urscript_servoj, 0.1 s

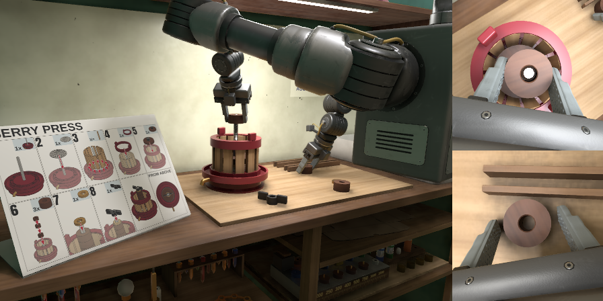R joints 93 36 -115 110 -54 -33 -27, 580 -236 830, 50 4 -87, 9 -100 0, 72. L joints 110 27 -103 95 -55 9 -70, 618 90 1040, 29 -41 -86, -82 -58 0, 51. Torso joints 692. Base. Camera -278 831 1169, 77 -60 -20, -61 -79 2
servoj([1.6188, 0.6301, -2.0101, 1.9199, -0.9385, -0.5768, -0.4795]) # right
rq_move(88) # right
servoj([1.9274, 0.4651, -1.7908, 1.6625, -0.9668, 0.1611, -1.2250]) # left
rq_move(137) # left
set_torso([0.692])
set_base([0.000, 0.000, 0.0000])

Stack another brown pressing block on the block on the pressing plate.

servoj([1.6140, 0.6294, -2.0108, 1.9145, -0.9330, -0.5779, -0.4851]) # right
rq_move(180) # right
servoj([1.8456, 0.4696, -1.8114, 1.6753, -0.9192, 0.0838, -1.2494]) # left
rq_move(160) # left
